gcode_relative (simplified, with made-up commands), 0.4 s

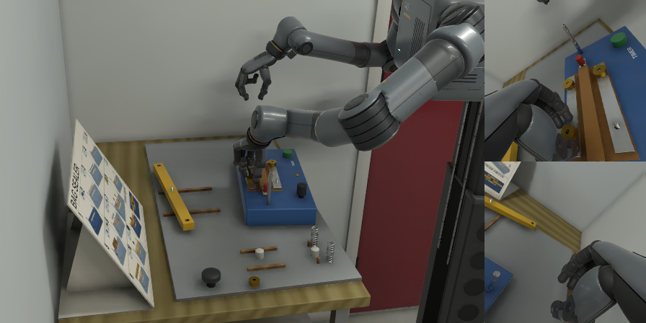R 480 -330 208, 0 -1 -100, 100 0 0, 27, tips 17 25 123, 25 68 124, 6 69 124, -13 40 66. L 494 -25 94, -1 1 -100, -41 91 2, 27, tips 16 -25 123, 25 -68 125, 6 -68 125, -13 -40 66. Base. Camera 591 1430 840, -4 -90 -44, -100 3 3

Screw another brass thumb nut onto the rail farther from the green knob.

T2 G91 G1 X0.7 Y-0.8 Z0.2 A-0.1 B-0.4 C43.4 S26.9
